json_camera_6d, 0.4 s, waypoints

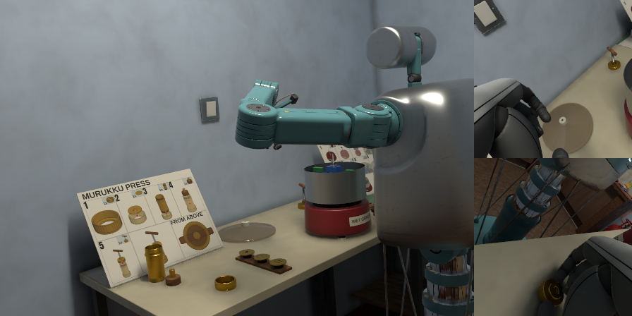R 568 228 1797, 9 99 14, -32 16 -93, 15, tips 17 25 106, 18 65 107, 6 44 74. L 112 -24 1529, 33 91 25, 44 8 -89, 25, tips 16 -19 106, 16 -75 108, 6 -43 74. Base. Camera 528, -10 -99 -14
{"right": {"position": [0.568, 0.228, 1.797], "rotation": [0.943, -0.042, -0.331, -0.320, 0.158, -0.934], "gripper": 0.015, "thumb": [0.017, 0.025, 0.106], "index": [0.018, 0.065, 0.107], "middle": [0.006, 0.044, 0.074]}, "left": {"position": [0.112, -0.024, 1.529], "rotation": [0.836, -0.401, 0.374, 0.440, 0.083, -0.894], "gripper": 0.025, "thumb": [0.016, -0.019, 0.106], "index": [0.016, -0.075, 0.108], "middle": [0.006, -0.043, 0.074]}, "base": [0.000, 0.000, 0.000]}

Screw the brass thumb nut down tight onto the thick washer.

{"right": {"position": [0.568, 0.222, 1.797], "rotation": [0.943, -0.043, -0.330, -0.320, 0.158, -0.934], "gripper": 0.000, "thumb": [0.018, 0.030, 0.105], "index": [0.019, 0.059, 0.105], "middle": [0.006, 0.044, 0.069]}, "left": {"position": [0.112, -0.025, 1.529], "rotation": [0.836, -0.400, 0.374, 0.440, 0.083, -0.894], "gripper": 0.025, "thumb": [0.016, -0.019, 0.106], "index": [0.016, -0.075, 0.108], "middle": [0.006, -0.043, 0.074]}, "base": [0.000, 0.000, 0.000]}
